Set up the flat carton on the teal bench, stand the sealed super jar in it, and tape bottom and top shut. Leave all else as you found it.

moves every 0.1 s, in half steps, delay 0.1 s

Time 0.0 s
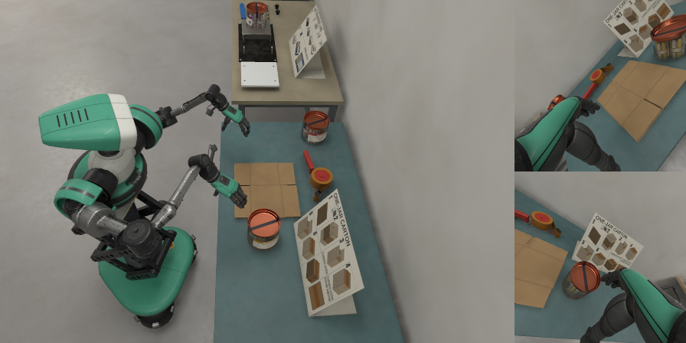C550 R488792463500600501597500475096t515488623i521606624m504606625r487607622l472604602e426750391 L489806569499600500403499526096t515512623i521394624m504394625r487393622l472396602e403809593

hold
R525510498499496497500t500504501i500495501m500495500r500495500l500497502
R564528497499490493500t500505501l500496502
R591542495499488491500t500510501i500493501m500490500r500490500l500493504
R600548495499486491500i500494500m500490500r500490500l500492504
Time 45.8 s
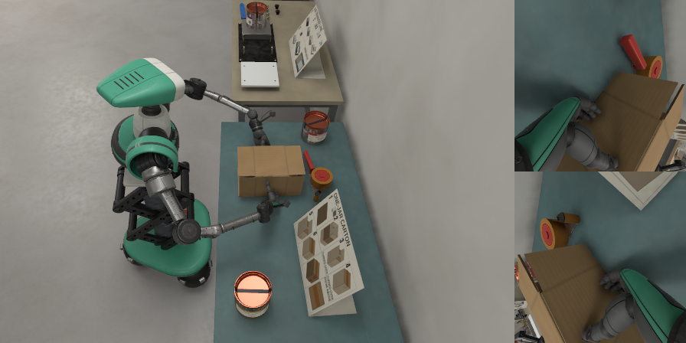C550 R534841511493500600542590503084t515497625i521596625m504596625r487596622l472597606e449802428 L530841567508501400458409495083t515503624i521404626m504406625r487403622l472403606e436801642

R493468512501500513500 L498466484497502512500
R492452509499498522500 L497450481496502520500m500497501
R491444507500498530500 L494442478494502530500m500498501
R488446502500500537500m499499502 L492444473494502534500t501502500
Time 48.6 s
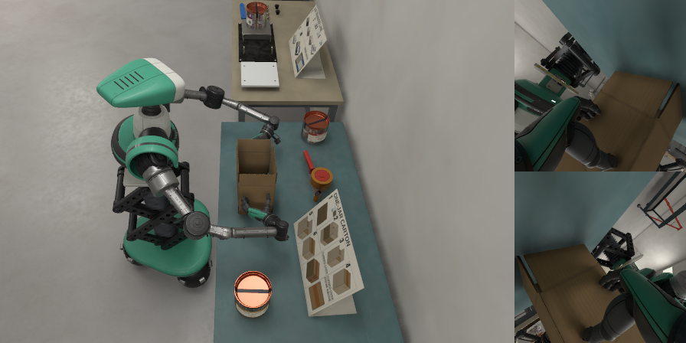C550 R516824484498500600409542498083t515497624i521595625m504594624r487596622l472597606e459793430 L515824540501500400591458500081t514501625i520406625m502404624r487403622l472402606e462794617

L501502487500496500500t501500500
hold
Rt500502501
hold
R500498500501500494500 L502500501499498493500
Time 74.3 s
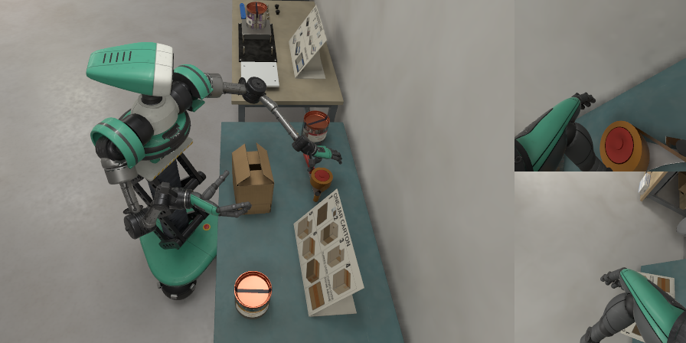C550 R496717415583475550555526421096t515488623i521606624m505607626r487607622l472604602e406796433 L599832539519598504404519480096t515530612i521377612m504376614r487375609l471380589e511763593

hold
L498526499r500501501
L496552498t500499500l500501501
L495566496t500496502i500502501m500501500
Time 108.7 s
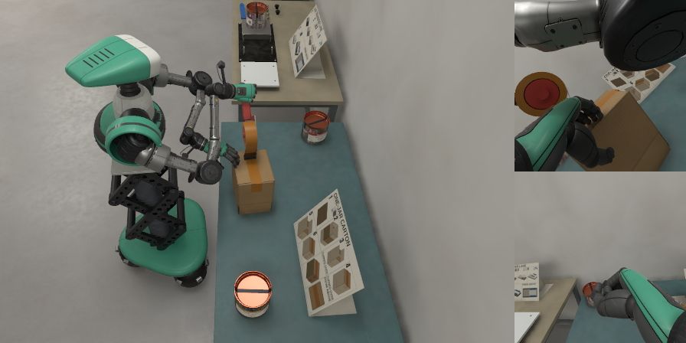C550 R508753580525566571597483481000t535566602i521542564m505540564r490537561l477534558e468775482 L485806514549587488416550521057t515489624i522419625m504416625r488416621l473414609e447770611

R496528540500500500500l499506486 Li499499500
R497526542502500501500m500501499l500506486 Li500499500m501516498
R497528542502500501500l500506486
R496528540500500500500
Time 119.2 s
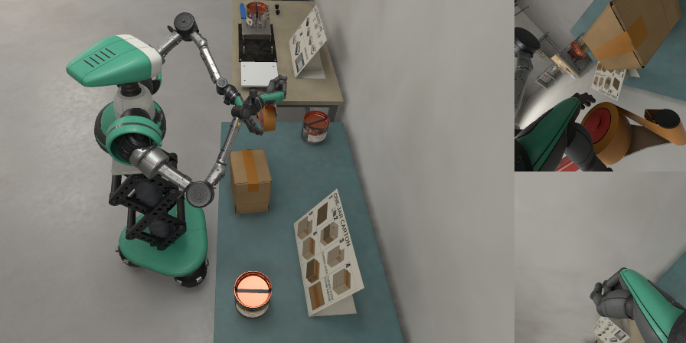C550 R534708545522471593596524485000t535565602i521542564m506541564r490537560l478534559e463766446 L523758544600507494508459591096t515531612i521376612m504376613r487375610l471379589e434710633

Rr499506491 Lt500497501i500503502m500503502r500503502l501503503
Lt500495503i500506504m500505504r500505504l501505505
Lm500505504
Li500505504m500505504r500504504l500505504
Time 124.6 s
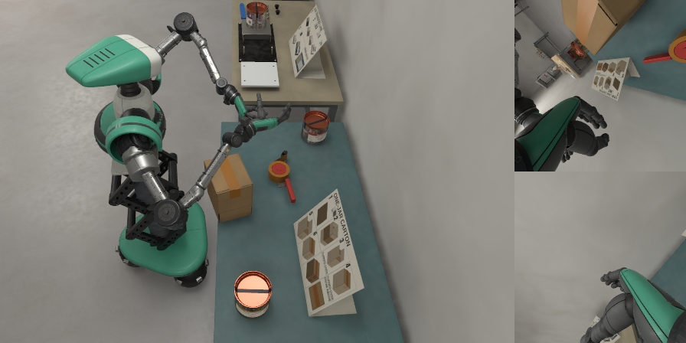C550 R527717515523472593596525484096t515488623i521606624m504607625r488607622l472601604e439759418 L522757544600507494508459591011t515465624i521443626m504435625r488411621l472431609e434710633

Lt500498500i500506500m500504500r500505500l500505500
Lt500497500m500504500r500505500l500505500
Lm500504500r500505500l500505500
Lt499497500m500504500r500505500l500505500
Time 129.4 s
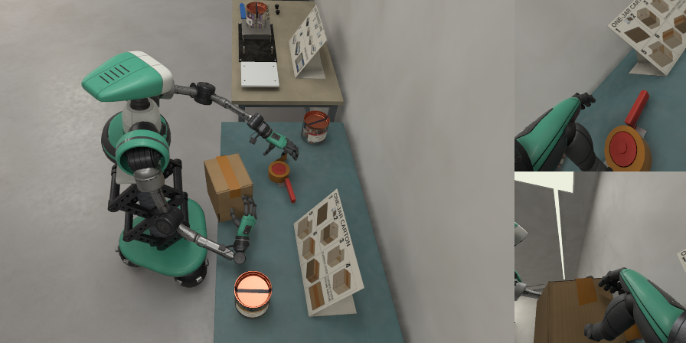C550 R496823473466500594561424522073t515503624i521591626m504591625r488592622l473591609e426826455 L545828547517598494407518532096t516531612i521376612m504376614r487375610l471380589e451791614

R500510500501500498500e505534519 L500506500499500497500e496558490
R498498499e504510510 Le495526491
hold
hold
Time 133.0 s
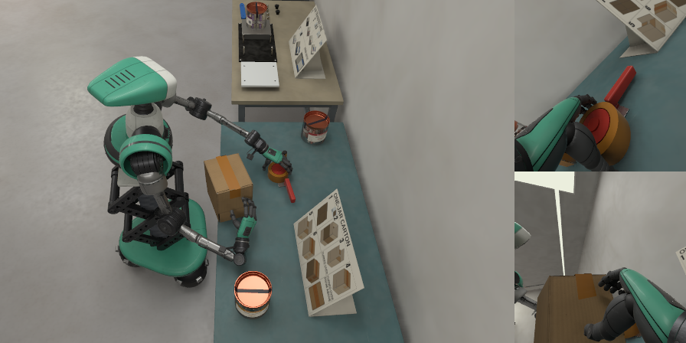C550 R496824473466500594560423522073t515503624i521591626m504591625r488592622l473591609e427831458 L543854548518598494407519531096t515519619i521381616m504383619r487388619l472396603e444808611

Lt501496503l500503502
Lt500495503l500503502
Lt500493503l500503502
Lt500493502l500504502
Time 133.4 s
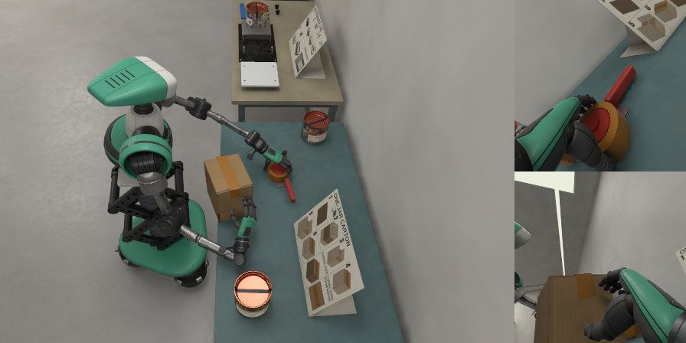C550 R496823473466500594560423522073t515503624i521591626m504591625r488592622l473591609e427831458 L542854548518598494407519531096t515514623i521381616m504383619r487388619l472400605e444808611

Ll500503502
Ll500504502
Lt500496501i500505502m500501500l500488493
Lt500484503i499511504m500505501r501502501
Lt500471503i499516506m500508502r501504501
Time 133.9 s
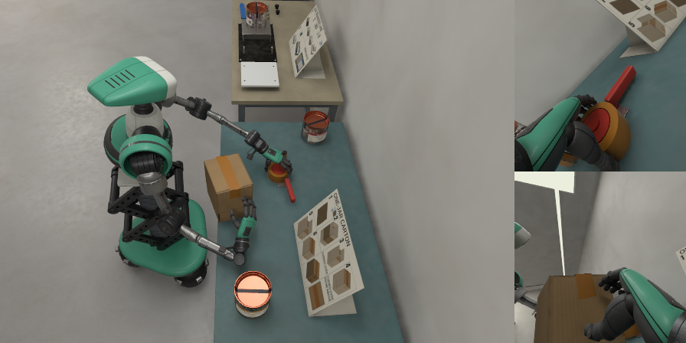C550 R496824473466500594560423522073t515503624i521591626m504591625r488592622l473591609e427831458 L543854548518598494407519531096t515507624i521383617m504384619r487388619l472397603e444808611

Lt501470502i499516505m500508502
Lr500503501
Li499516505m500508502r500505501
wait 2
L501484503
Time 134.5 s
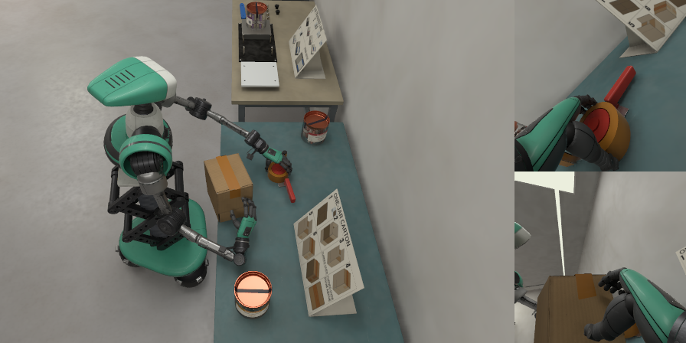C550 R496823473466500594560423522073t515503624i521591626m504591625r488592622l473591609e427831458 L542854548518598494407519531096t515504625i522385618m504386620r487390619l472391599e444808611

L504472510t500472502r501503501
L512470527501494498500
L518478545500490500500
L521488557500490500500
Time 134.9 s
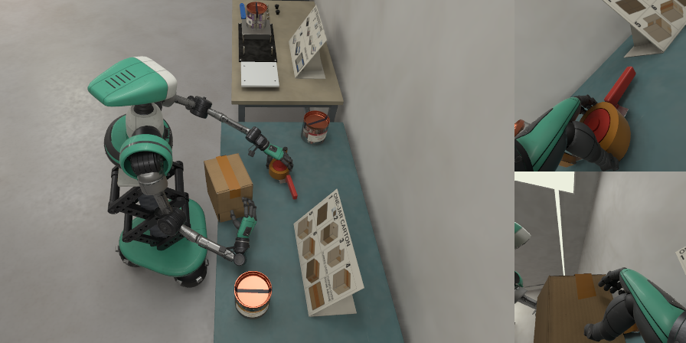C550 R496824473466500594560423522073t515503624i521591626m504591625r488592622l473591609e427831458 L545850554517598495406518528096t516504625i522385618m504386620r487390619l472391599e444807614

L523494562500490500500e500488520
L525498563501488498500e501488518
L525496563501488498500e500490515
L524494560499488497500e501490513
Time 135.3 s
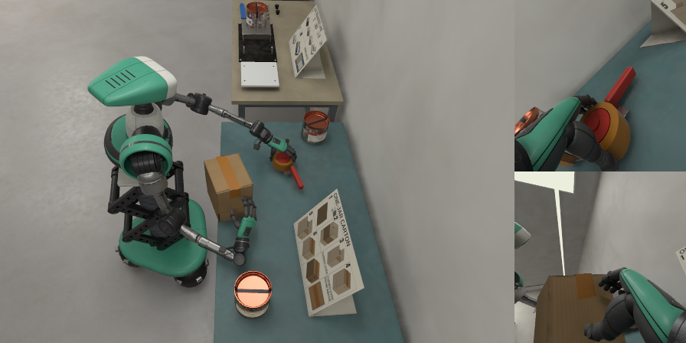C550 R496824473466500594560423522073t515503624i521591626m504591625r488592622l473591609e427831458 L550849567518598496404518520096t515504625i522385618m504386620r487389619l472391599e445804617

L523496562498488499500
L523498562500488500500
L523498558501490498500
L517502542501492498500
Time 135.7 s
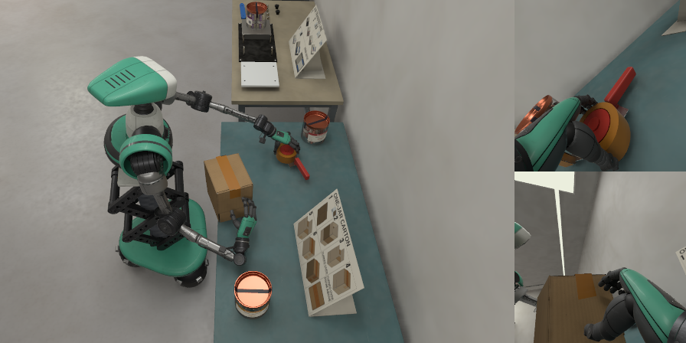C550 R496824473466500594560423522073t515503624i521591626m504591625r488592622l473591609e427831458 L555850580518598498402518512096t515504625i522385618m504386620r487389619l472391599e445802619

L507510525
L502518510
L499520502
L499510497
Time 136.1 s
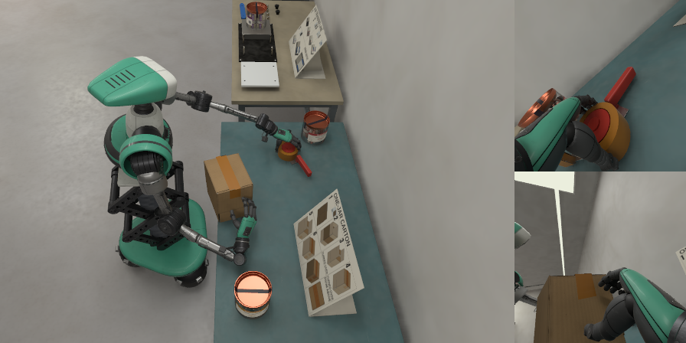C550 R496824473466500594560423522073t515503624i521591626m504591625r488592622l473591609e427831458 L557854584519598498402519510096t515504625i522385618m503386620r487389619l472391599e445803618

L498502499
Lt499472502i498515505m501507502r502504502
hold
L500504500t499480502i499511504m501506501r501504501
Lt500493501i500504501m500502500r500502500
Lt500501500i500500499m500500499r500500499
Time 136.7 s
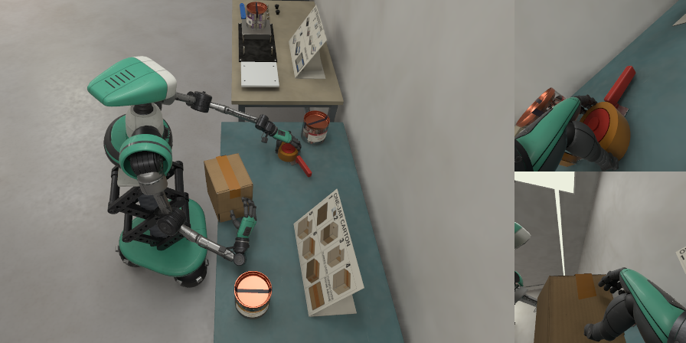C550 R496823473466500594560423522073t515503624i521591626m504591625r488592622l473591609e427831458 L557854584519598498402519510096t515504625i522384617m504385619r487389619l472391599e445803618

Lt500501499i500499499m500499499r500498499l500499499
Lt500502499i500498499m500498499r500498499l500498498
Lt500502498i500498498m500498498r500497498l500497497
Lt500506497i500494496m500494496r500493495l500493495
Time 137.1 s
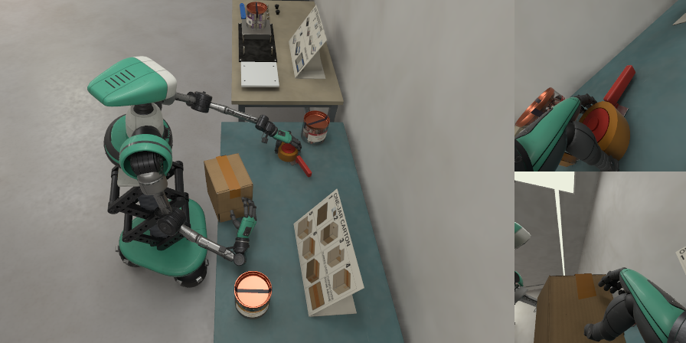C550 R496824473466500594560423522073t515503624i521591626m504591625r488592622l473591609e427831458 L557854584519598498402519510096t515506624i522382616m504383618r486387618l473391599e445803618

Lt503517493i500492494m500493495r501492494l499489490
Lt500518492m500495497r501492495l499491492
Lt501515493i499498499m500499500
Lt497507496i499502502l499497497
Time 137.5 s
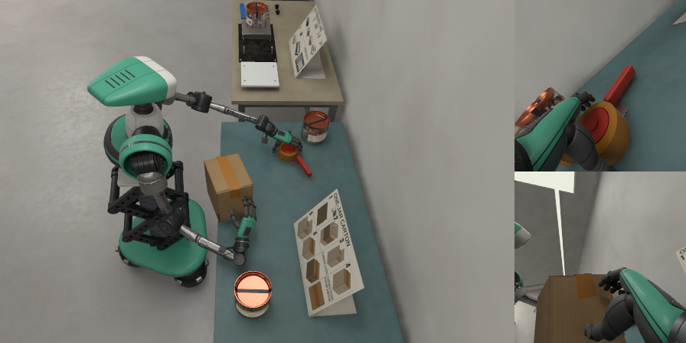C550 R496824473466500594560423522073t515503624i521591626m504591625r488592622l473591609e427831458 L557854584519598498402519510096t516525616i522374610m504377614r487377611l472383592e445803618

Lt499504497i499504503
hold
Lt500501499
hold
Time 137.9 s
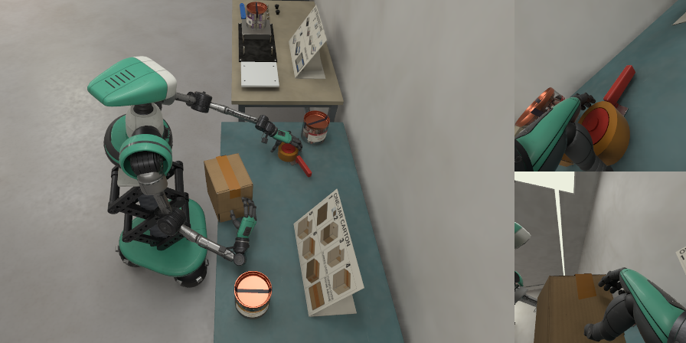C550 R496824473466500594560423522073t515503624i521591626m504591625r488592622l473591609e427831458 L557854584519598498402519510096t515529613i521378613m504377615r487377611l472383592e445803618

L498492499
L500454500
L497416501i500501501r500501500l500499499
L486404496496500498500t500498502m500502501
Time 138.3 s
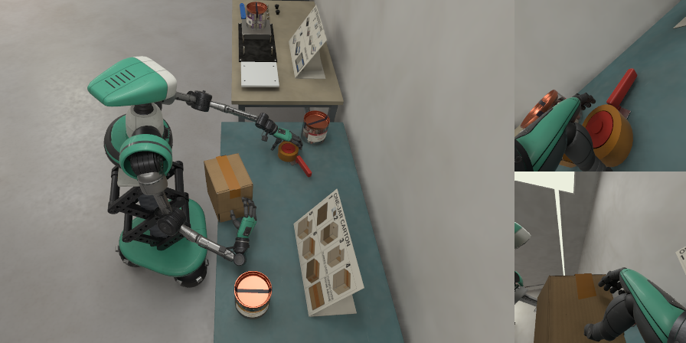C550 R496824473466500594560423522073t515503624i521591626m504591625r488592622l473591609e427831458 L557845584519598498402519510096t515528613i521378613m504377615r487377611l472382592e445801620

L471418492491502496500t500498501m500502502r500502502l500502502
L444442483479508489500t500497502m501500500r500503503e453508558
L419462476466512483500t500493503i500504502m500502500r500505504l500504503
L403476472460514481500t500499501i500501502m500503502r500502501
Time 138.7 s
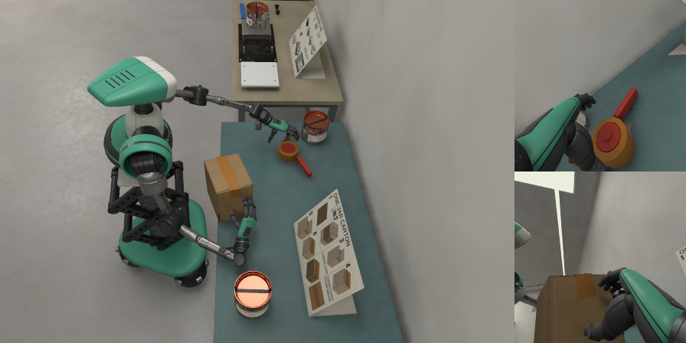C550 R496824473466500594560423522073t515503624i521591626m504591625r488592622l473591609e427831458 L546831580526595483405528511096t515525616i521380614m504379616r487381614l472385594e436802632

L399478468458514480500t500496503i500506505m500508506r500505504l500505504
L399480468458514480500t500494504i500506504m500505504r500502502l500501501
R500500500 L399480466459516478500t500493503i500505502m500501500r500504503l500502502
L399482466459516478500t500502498i500503502m500502501r500504502l500503502
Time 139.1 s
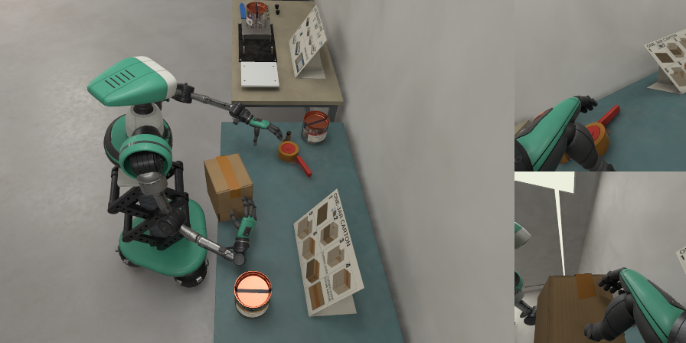C550 R496824473466500594560423522073t515503624i521591626m504591625r488592622l473591609e427831458 L525826572538581454412546509096t515518620i521386619m504385620r487384617l472388597e415808642

L399482466458514480500t500499501i501507505m500507505r500507503l500508506
L401482466458514480500t500494504i500510506m500511506r500506503l500505504
L401482466458514480500i500512505m500512504r500508503l500506504
L401484466459514478500t500491503i500507502m500505501r500509502l500504503
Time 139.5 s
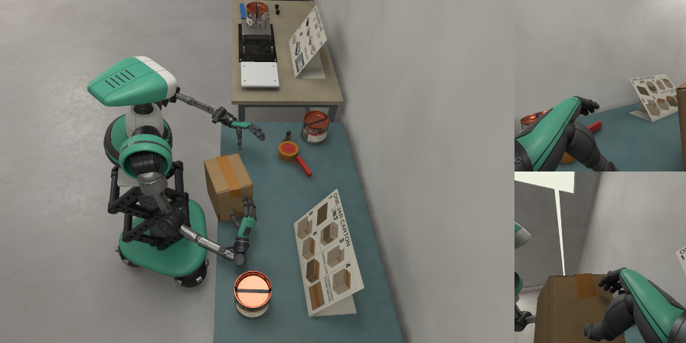C550 R496824473466500594560423522073t515503624i521591626m504591625r488592622l473591609e427831458 L504821564543557430421561502096t515514622i521395625m504395625r488392621l472395602e395811645

L402484465459516478500t500492502i500506501m500505500r500506501l500506503
L404482465459516478500t500490501i500505500m500505500r500505500
L404484465459514478500t500494501i500505500m500507500r500504500l500504502
L406486466459514478500t500495500i500504500m500505500r500505500l500502501
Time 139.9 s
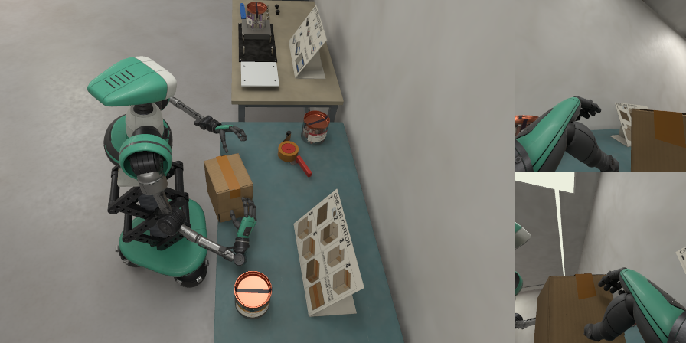C550 R496824473466500594560423522073t515503624i521591626m504591625r488592622l473591609e427831458 L484816556542528413431572490086t515503624i521403626m504402625r488400622l472401605e383810646

L412490462460514481500t500495500i500504500m500505500r500505500
L435504453468512484500i500504500m500505500r500505500
L463524445477508488500i500501500m500501500r500505500l500502501
L493546434488506493500t500488500i500506500m500504500l500504502
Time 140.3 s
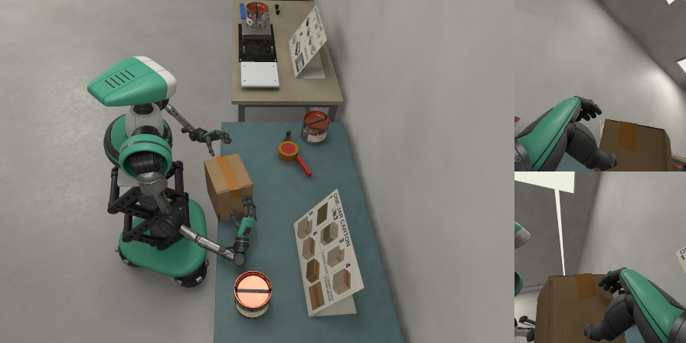C550 R496823473466500594560423522073t515503624i521591626m504591625r488592622l473591609e427831458 L470816546537502407439576478076t515499624i521408625m504407625r488407622l472403606e380816640

L514556432t500497500i500501500m500501500l500504502
L514536456t500490500i500506500m500504500
L504514485t500505500i500499500m500501500
hold
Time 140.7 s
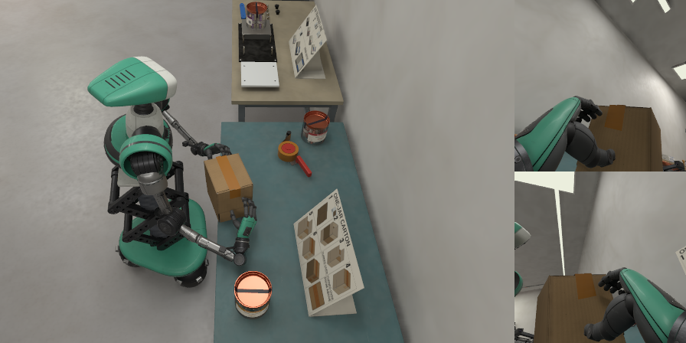C550 R496824473466500594560423522073t515503624i521591626m504591625r488592622l473591609e427831458 L472824536535500406440576477065t515491625i521412626m504410625r488408622l472407608e384823632

Lm500499500
R498500504 L501498498
R496502520500498500500e489504500 L509498484
R491502535501496503500e481504498 L515498470
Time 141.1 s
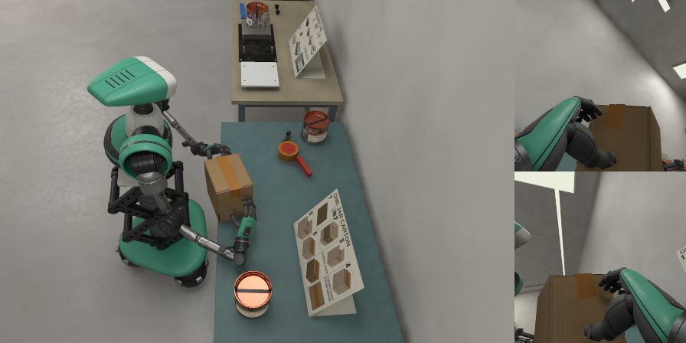C550 R495824475466500594560423522073t515503624i521591626m504591625r488592622l473591609e426831458 L472824535535500406440576477072t515497625i521410626m504409625r488408622l472407608e385824631

R490502535e480506500 L516500468
R492500525 L510498476
R494500513500500500500 L505500489
R495500511 Li500499500
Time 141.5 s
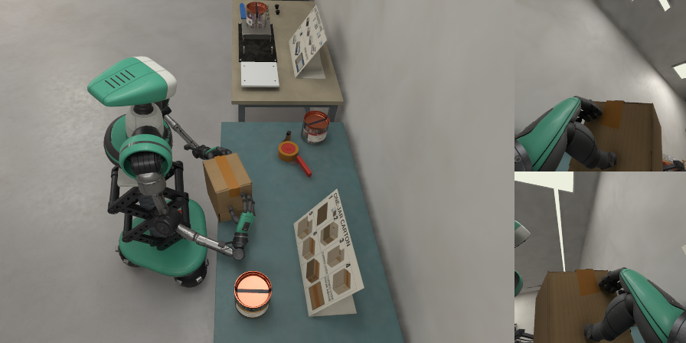C550 R494824479465499594561424522074t515502624i521591626m503591624r488592622l473591609e423832458 L474824531535500406440576477073t515497624i521410625m504410625r488408622l472407608e387826628

L502500490
Rm501500501
R495500511 L502498490
R495490511499498502500 L504488491499500502500
R495480511498498504500t501501501m501500502 L503478493498500506500
R497478512498498506500 L505476493499500506500i500498500
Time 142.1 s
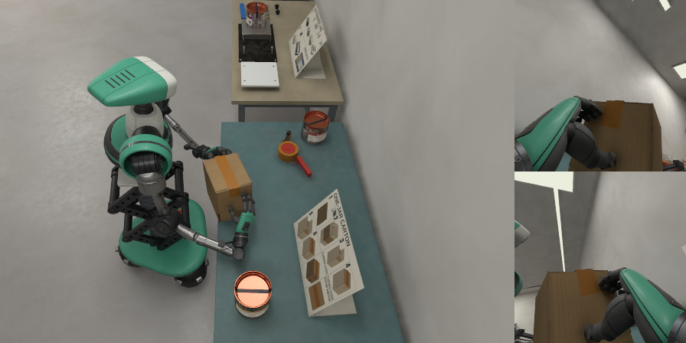C550 R494822479465499594562425522074t515502624i521591626m504591624r488592622l473591609e422832458 L475822531535500406439576477073t515497624i521410626m504410625r488408622l472407608e387826628

R499480513497498507500 L509480495499500508500t499499500m499499501
R504482517492500518500t501502500 L514482497494502519500
R507482518487500529500i500499500m501499501 L522480501488504532500
R511482520487502536500t501507500i500497500m500498500 L527482503486504538500
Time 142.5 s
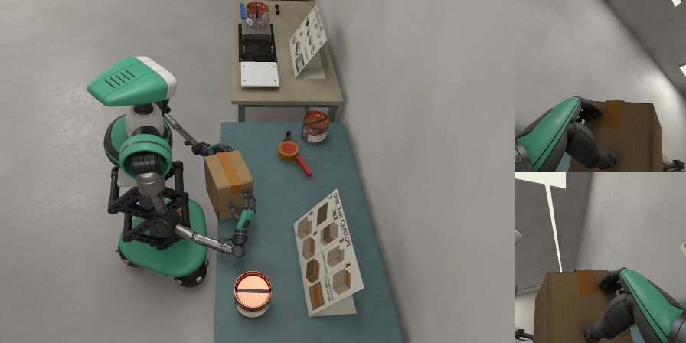C550 R496818480467500594570432524073t515502625i521591626m504590625r488592622l473591609e419832456 L477818532534500406431568475073t515497624i521410626m504409625r488408622l472407608e385825628

R512486523486502538500t501512500i500494500m500496500 L533486505488506538500
R518490525486502538500t501511500m500497500 L536490507488508538500
R519494526489504537500t500508500i500498500m500498501 L540494508488506538500
R521500527489506537500t500502500i500500501m500500501 L542498509488506538500
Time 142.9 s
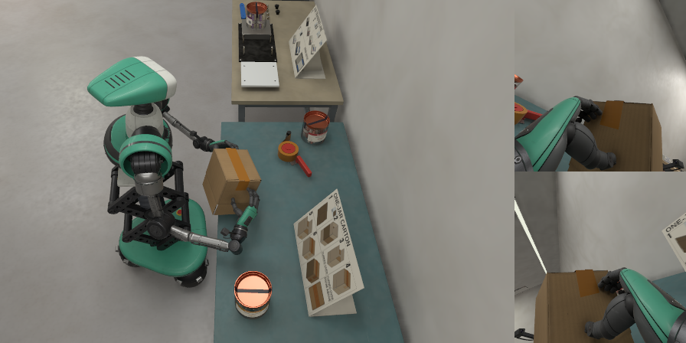C550 R500815482470500595586456527066t515508624i521587625m504589624r488592622l473591608e415831452 L483815535531500405414544472073t514497624i521409626m504409625r488408622l472407608e385826628

R522504529488506538500t500500501i500501500 L542502509490508539500t501499500i500499499m500499501
R522506529488506538500t500498500i500502500 L544508510490508539500
R524512530488506538500 L544512510490508539500t502499500
R524518530491506537500t500498500i500503500m501501501 L542516509490508539500i500501501
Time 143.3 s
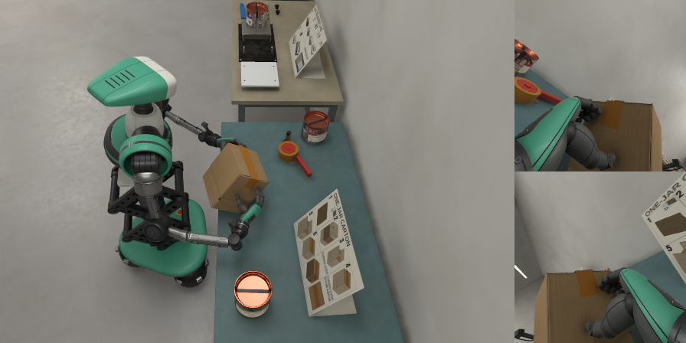C550 R507817486475500597596488524066t515507625i521587626m503589625r488592622l473591608e414829448 L493817540525500403404512475074t514497624i521408625m504409625r488408622l472407608e389826628

R522520529491506537500t500497500 L542520509491508537500i500501501m500500502
R521524528490506539500 L538524508491508537500t502500501
R519526528492504540500 L536528507492508540500i500501500
R515530526492504538500 L532532503492508540500t502500501e534500497
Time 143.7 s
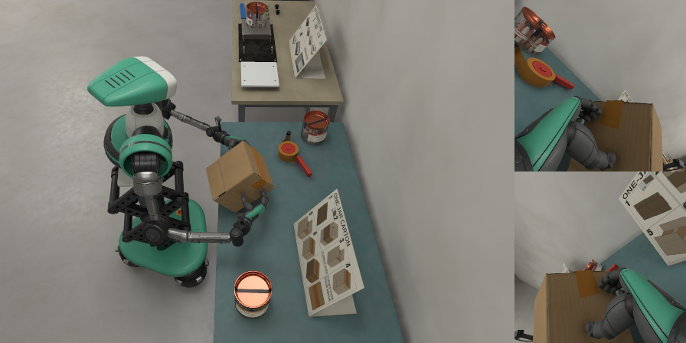C550 R512821489480500598597513520067t515506625i521588626m504588625r488592622l473591608e415826443 L501821544522500402403488479073t515497624i521409626m504409626r488408622l472407608e395825629

R514534523492504538500 L526534500492506540500e532498496
R510538522492502538500 L520538498492506540500m499500500e527502492
R507540520494502539500t500498500 L515540496492506540500t501496500i500502500m500501500
R502544516494500539500 L508546492492504540500t501491500i500505500m500503500
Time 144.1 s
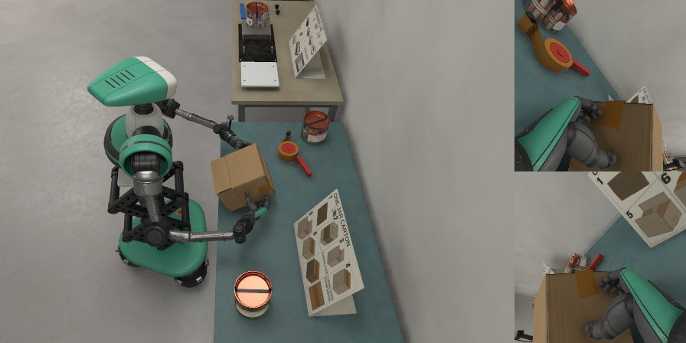C550 R516830491483500599588544515068t515505624i521589626m504588625r488592622l472591608e417824439 L506830547518500402412456484073t515497625i521410625m504410625r488408622l472407608e401824629

R501544513494500539500 L503544488493502541500t501489500i500506500
R497532512494500539500e518480477 L499532487493502541500
R497512512494498539500e519476476 L498514488492502540500t501493500i500502500m499502500
R497494512492498538500 L498496488492502540500t500496500i500500501m499501500
